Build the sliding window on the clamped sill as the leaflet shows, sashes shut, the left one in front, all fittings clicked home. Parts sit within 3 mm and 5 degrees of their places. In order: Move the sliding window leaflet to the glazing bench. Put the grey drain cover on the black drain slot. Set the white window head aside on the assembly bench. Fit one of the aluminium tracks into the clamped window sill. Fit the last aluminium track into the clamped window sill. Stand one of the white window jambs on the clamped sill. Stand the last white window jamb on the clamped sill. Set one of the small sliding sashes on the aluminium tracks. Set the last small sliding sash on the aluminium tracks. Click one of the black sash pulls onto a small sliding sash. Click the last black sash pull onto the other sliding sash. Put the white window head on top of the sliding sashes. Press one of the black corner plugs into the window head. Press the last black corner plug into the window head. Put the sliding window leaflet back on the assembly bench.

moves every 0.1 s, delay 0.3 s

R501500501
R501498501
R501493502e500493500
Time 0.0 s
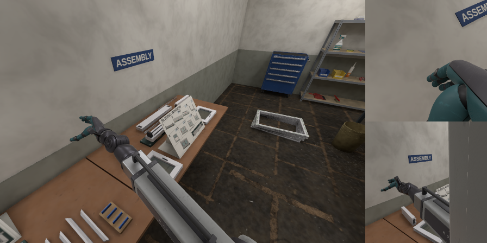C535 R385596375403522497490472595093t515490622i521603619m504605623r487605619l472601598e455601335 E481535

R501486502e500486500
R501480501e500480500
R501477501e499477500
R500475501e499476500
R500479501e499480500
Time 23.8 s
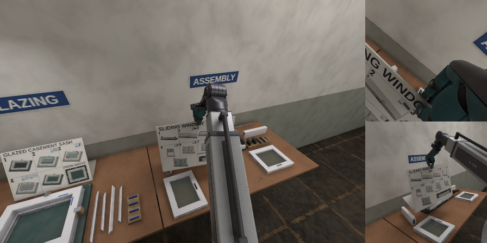C535 R520611404502600496465504593000t516538621i522551620m506548622r492528565l483531556e535573360 E481535

R464489500
R465488501
R464488500
R464488499
R465488499
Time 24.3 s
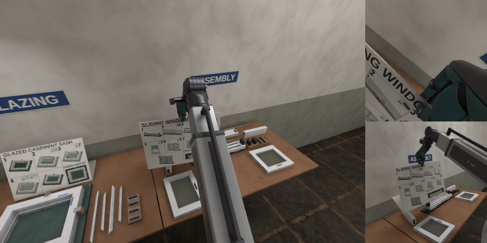C535 R500605404502600496465504593000t516538621i522551620m506548622r492528565l483531556e519568360 E481535

R467488499
R470489498
R477491498
R484494499t502535480
R492497500
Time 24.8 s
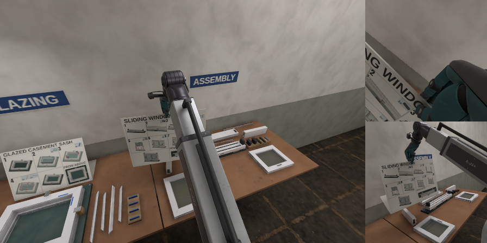C535 R480599402502600496465504593000t516538621i522551620m506548622r492528565l483531556e502562360 E481535

hold
hold
hold
R501499501
hold
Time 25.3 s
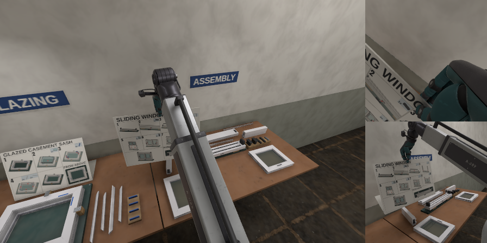C535 R474597401501600496465504593000t515537621i522551620m506548622r492528565l483531556e496559360 E481535

R502499501
hold
hold
hold
B500503500
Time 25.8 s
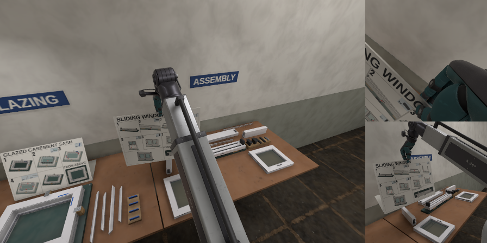C535 R475597401501600496465504593000t515537621i522551620m506548622r492528565l483531556e496559360 E481535

B501512500
R499499500 B502525500
B503536500
B504545500
B505553500
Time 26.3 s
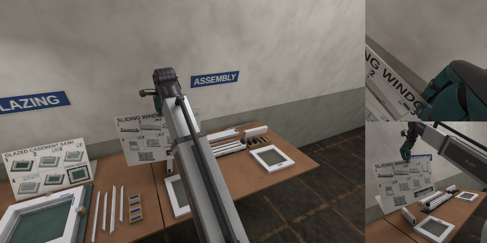C535 R473597401501600496465504593000t515537621i522551620m506548622r492528565l483531556e495559359 E480535

B505557500
B505558500
B504556500
B504551500
B504543500
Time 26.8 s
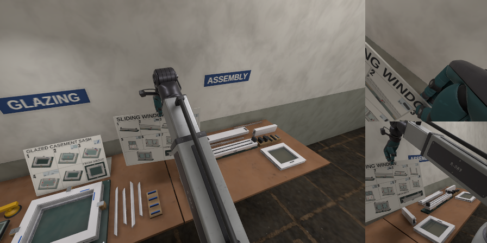C535 R469593401501600496467504594000t515537621i522550620m506548622r492528565l483531556e492555359 E481535

B503533501
B501521500
hold
hold
hold
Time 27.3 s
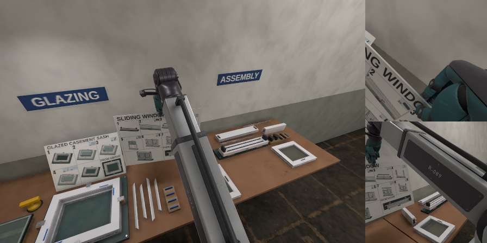C535 R473592401501600496466504594000t515537621i522550620m506548622r492528565l483531556e496555359 E481535

hold
hold
hold
hold
R503505505500501500500
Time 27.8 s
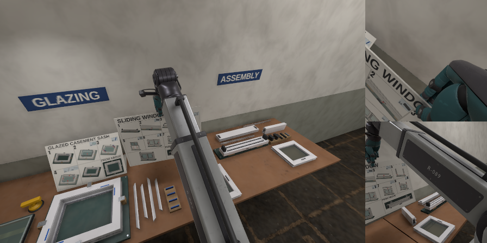C535 R474592401501600496466504594000t515537621i522551620m506548622r492528565l483531556e494555359 E481535

R504513509500503500500
R505521512500506500500
R505527513500509500500
R504532511500511500500t501535479m497478484
R501534509501512500500
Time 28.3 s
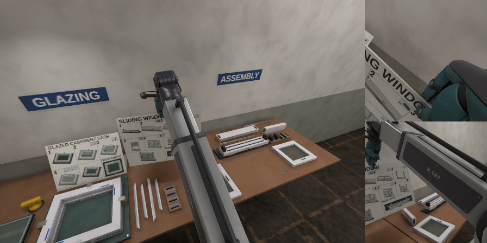C535 R475597403501600496469504595000t515537621i522551620m506548622r492528565l483531556e495557360 E481535

R497534511501510500500
R494533514500507500500
R492530518500502500500
R491528522501498500500
R490527523501495500500
